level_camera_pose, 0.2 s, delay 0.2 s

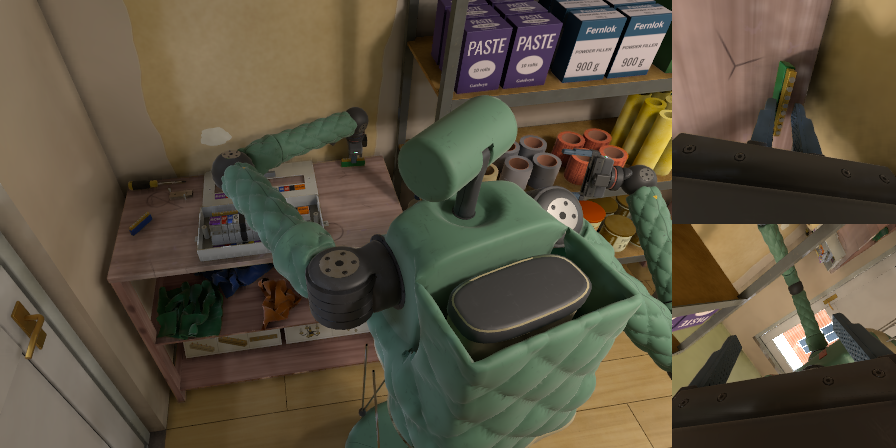R 615 868 1057, -99 -5 13, -10 92 -37, 110. L 42 1097 1448, -2 96 29, -7 -29 95, 20. Base. Camera 1139, -2 71 71, 100 2 0
R654717514401495513490592463110 L510774612498596529493471595020 B500500500

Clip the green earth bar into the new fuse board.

L511775612498596529492471595000
